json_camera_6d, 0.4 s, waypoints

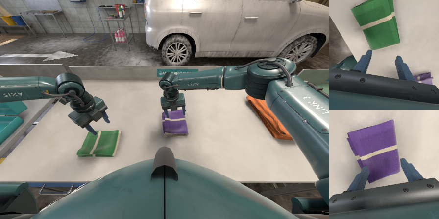R 59 24 615, 21 65 73, 98 -18 -13, 78. L -274 71 489, 0 67 74, 49 -65 58, 58. Base. Head 0 48. Camera 1392, 0 -67 -74
{"right": {"position": [0.059, 0.024, 0.615], "rotation": [-0.048, -0.743, 0.668, 0.976, -0.176, -0.126], "gripper": 0.078}, "left": {"position": [-0.274, 0.071, 0.489], "rotation": [-0.869, -0.367, 0.332, 0.495, -0.646, 0.581], "gripper": 0.058}, "base": [0.000, 0.000, 0.000], "head": [0.000, 0.837]}

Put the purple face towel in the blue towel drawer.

{"right": {"position": [0.067, 0.016, 0.607], "rotation": [-0.049, -0.747, 0.663, 0.989, -0.130, -0.074], "gripper": 0.078}, "left": {"position": [-0.274, 0.071, 0.489], "rotation": [-0.869, -0.367, 0.332, 0.495, -0.646, 0.581], "gripper": 0.058}, "base": [0.000, 0.000, 0.000], "head": [-0.003, 0.836]}
